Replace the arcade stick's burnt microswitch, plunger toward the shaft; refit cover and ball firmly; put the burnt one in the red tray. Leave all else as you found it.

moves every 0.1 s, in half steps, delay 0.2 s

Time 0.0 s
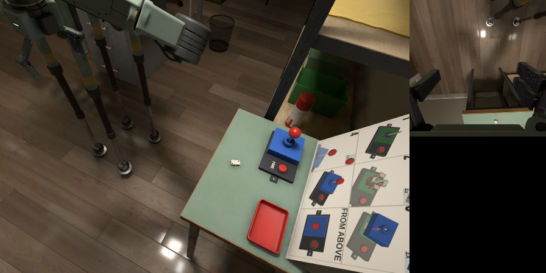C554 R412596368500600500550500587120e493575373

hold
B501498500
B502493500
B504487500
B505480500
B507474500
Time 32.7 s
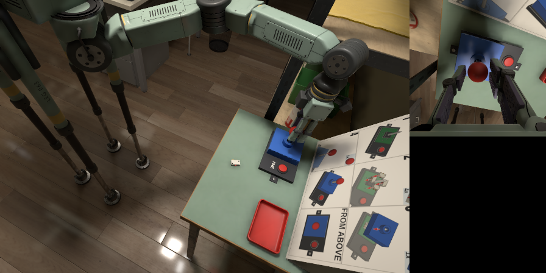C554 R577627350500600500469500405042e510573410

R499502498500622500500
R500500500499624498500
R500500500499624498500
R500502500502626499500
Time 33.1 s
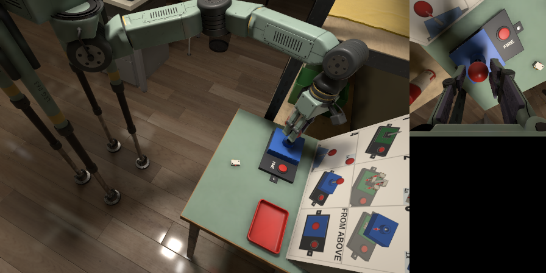C554 R577627349500600500407500462042e511576410

R500502500502624499500
R500500500500624500500
R500500500500624500500
R500500500500626500500
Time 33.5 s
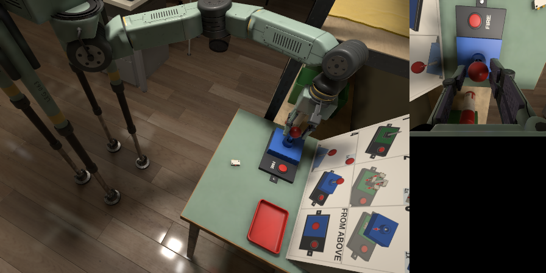C554 R577628349500600500413500549042e511577410

R500500500500626500500
R500500500500622500500
R500502500500598500500
R500502500500570500500
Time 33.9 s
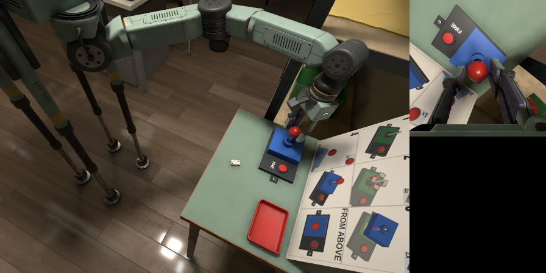C554 R577627350500600500484500599042e511578410

R500500500500538500500
hold
hold
hold
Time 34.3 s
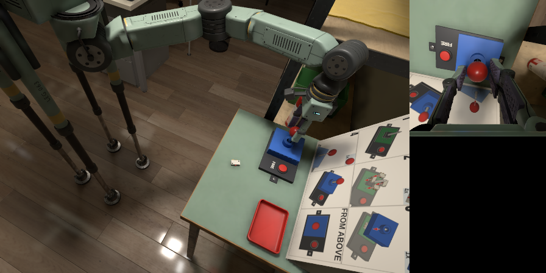C554 R577628350500600500527500596042e511579410

R500500500500492500460
R500500500500478500460
R500500500500442500460
R500500500500404500500
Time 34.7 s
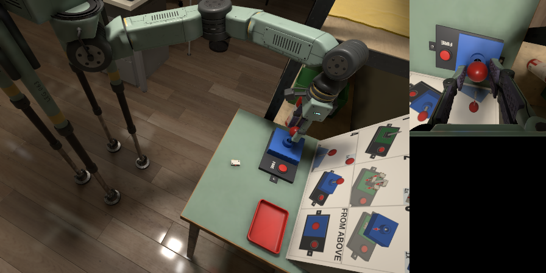C554 R577628350500600500523500597039e511579410

R500500500500386500500
R500500500500384500500
R500500500500380500500
R500500500500382500500
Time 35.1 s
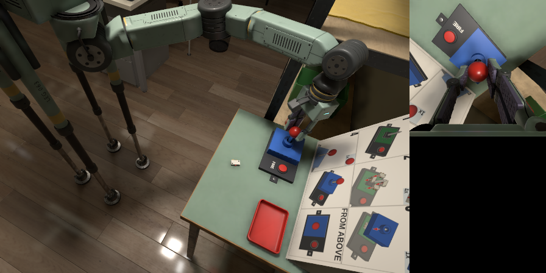C554 R577628349500600500457500590033e511578410

R500500500500382500500
R500500500500382500500
R502500499498382501500
R502500499498380501500
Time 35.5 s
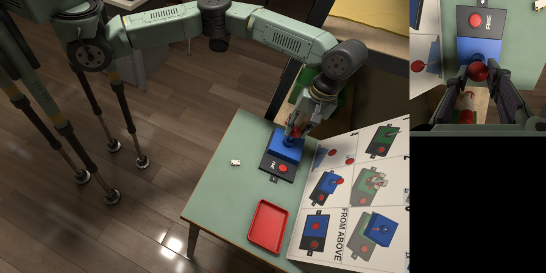C554 R577627350500600500404500528033e511577411

R502500499498380501500
R502500499500380503500e499500498
R502500499500380503500
R502500499498382501500
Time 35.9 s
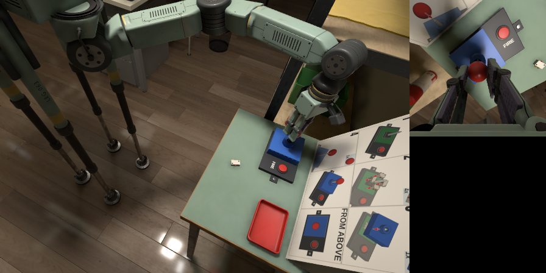C554 R577627350500600500416500446033e510575411

R502500499498380501500
R503500500498380501500
R503500500498378501500
R503500500500380500500
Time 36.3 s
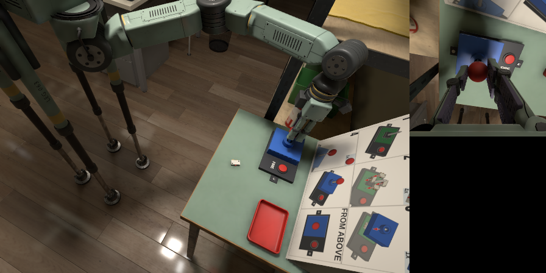C554 R577627350500600500485500401033e510574410

R503498500500382500500
R503498500500380500500
R503496500500380500500
R503496500500378500500
